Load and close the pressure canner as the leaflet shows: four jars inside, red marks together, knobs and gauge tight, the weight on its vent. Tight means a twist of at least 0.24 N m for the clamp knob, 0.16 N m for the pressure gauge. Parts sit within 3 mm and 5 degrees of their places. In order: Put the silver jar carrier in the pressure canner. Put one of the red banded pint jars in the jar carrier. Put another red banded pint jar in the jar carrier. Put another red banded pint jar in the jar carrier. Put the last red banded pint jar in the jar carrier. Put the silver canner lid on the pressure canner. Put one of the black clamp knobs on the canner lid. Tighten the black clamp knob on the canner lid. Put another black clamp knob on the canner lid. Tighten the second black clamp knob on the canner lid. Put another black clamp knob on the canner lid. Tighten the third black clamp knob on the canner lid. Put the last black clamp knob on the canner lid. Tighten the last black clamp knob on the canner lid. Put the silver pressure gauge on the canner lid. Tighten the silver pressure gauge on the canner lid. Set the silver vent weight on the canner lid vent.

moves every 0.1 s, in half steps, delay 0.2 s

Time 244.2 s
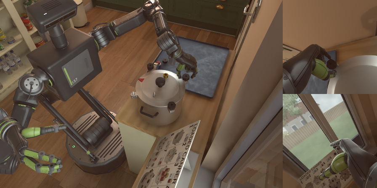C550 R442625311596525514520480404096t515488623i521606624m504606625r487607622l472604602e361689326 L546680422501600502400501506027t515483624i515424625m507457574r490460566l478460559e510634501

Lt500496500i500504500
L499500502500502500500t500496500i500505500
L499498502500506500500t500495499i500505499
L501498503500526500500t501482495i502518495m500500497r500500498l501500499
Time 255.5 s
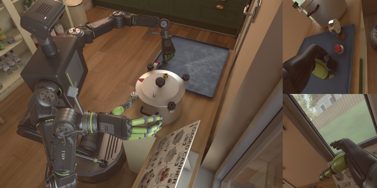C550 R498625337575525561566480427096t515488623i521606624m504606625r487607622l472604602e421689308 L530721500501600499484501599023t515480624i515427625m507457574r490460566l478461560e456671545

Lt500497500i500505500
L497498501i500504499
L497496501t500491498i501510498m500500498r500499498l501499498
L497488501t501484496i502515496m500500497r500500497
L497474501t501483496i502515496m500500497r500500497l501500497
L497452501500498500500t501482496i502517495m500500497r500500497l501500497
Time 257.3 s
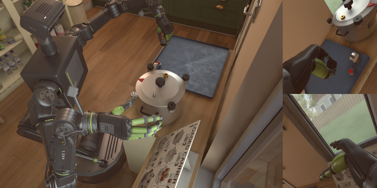C550 R498625337575525561566480427096t515488623i521606624m504606625r487607622l472604602e421689308 L524677489500600500441500581019t515477624i515431626m507456564r490459557l478459552e451654549

L466476429497464501500r500499499e512466482
L466482429498464499500
L466488429500464500500t501483496
L465490426499464502500
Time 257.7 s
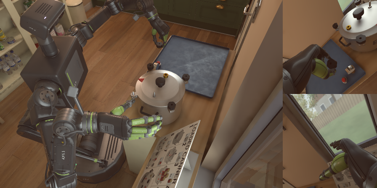C550 R498625337575525561566480427096t515488623i521606624m504606625r487607622l472604602e421689308 L517671474500600501422500562018t515477624i515432625m507455563r490458556l478458551e453648546

L465492426499464502500
L464494428500464500500e532456445
L464494428500464500500
L464492428500464500500
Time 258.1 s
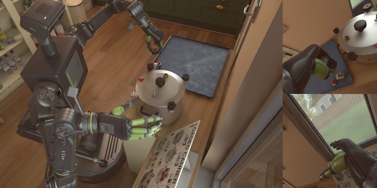C550 R498625337575525561566480427096t515488623i521606624m504606625r487607622l472604602e421689308 L509669458500600501408500539018t515477624i516432625m507455563r490457556l478458551e459641538

L464494428500464500500
L464492428500464500500
L464492428500464500500e520454404
L464494428500464500500e513456400
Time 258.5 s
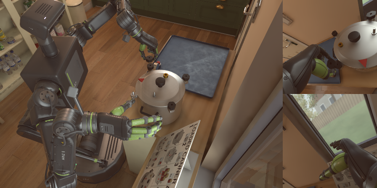C550 R498625337575525561566480427096t515488623i521606624m504606625r487607622l472604602e421689308 L501668443500600502401500513018t515477624i516432625m507455563r490457556l478458551e466631522

L461496429500464500500e506460396
L460496423499464502500e491452391
L459496416499466502500e474442384
L456500413500472500500e466452382
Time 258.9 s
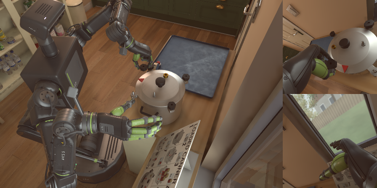C550 R498625337575525561566480427096t515488623i521606624m504606625r487607622l472604602e421689308 L494668427500600502401500485018t515477624i516432625m507455563r490457556l478458551e469622501

L457508415501480498500
L466518434500488500500
L476522455497494501500e503518445
L486522479
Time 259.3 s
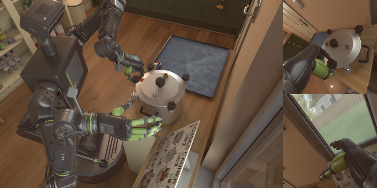C550 R498625336575525561566480427096t515488623i521606624m504606625r487607622l472604602e421689308 L485669408500600503407501464018t515477624i516432625m507455563r490457556l478458551e464613476

L494518494t502488497i501511497
L497510501t501493499i500507499
L497502501
hold
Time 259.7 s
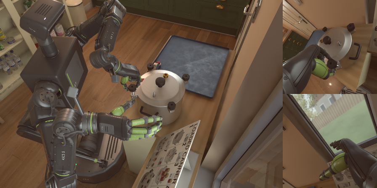C550 R498625337575525561566480427096t515488623i521606624m504606625r487607622l472604602e421689308 L481674402499600502408500462019t515477624i515431625m507455563r490457556l478458551e464616469

hold
hold
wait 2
L500498504
hold
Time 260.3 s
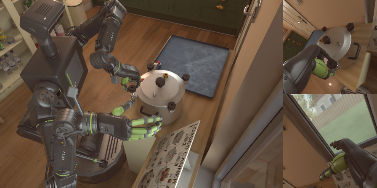C550 R498625337575525561566480427096t515488623i521606624m504606625r487607622l472604602e421689308 L481674402499600502407500462019t516477624i515431626m507455563r490457556l478458551e465617469

L498498504
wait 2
L498500504501498498500
L498504504
L498508504
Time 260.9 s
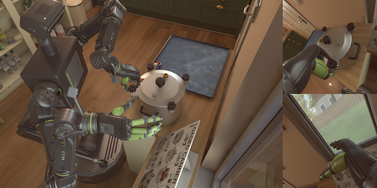C550 R498625337575525561566480427096t515488623i521606624m504606625r487607622l472604602e421689308 L481675402499600502407500462019t516477624i515431626m507455563r490457556l478458551e465617469

L498508504
L498508504
L498510504
L499510502
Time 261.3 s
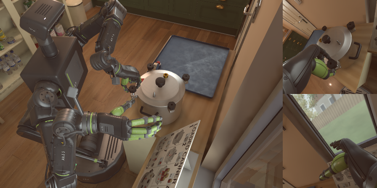C550 R498625337575525561566480427096t515488623i521606624m504606625r487607622l472604602e421689308 L481676402500600502408501461019t516477624i515431626m507455563r490457556l478458551e465617468

L499508502
L499508502
L496508503
L496506503t499492498m500500501
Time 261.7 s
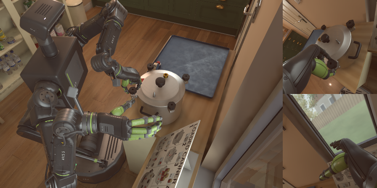C550 R498625337575525561566480427096t515488623i521606624m504606625r487607622l472604602e421689308 L481679402500600503408501461019t516477624i515431626m507455563r490457556l478458551e466618468

hold
Li502508498
hold
hold
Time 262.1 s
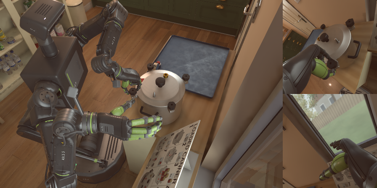C550 R498625337575525561566480427096t515488623i521606624m504606625r487607622l472604602e421689308 L481680402500600502408501461019t515477624i515431625m507455564r490457556l478458551e466619468

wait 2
L497500501
hold
L499498502t500493499i501509498
Lt500491499i501511498m500500499
hold
Li501510498
L496498503
hold
Lt500493498i502508498
L497498501500518500500
L497498501500546500500
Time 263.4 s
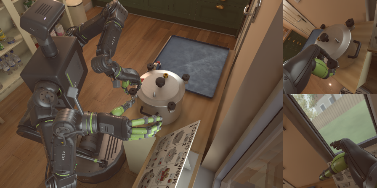C550 R498625337575525561566480427096t515488623i521606624m504606625r487607622l472604602e421689308 L481680402500600502408501461019t515477624i515431625m507455563r490457556l478458551e466619468

L499500502499576502500t500494499
L501500503499598502500
L499498502500606500500t500493499i501510498e526534594
L499500502500610500500t500491499i501511498
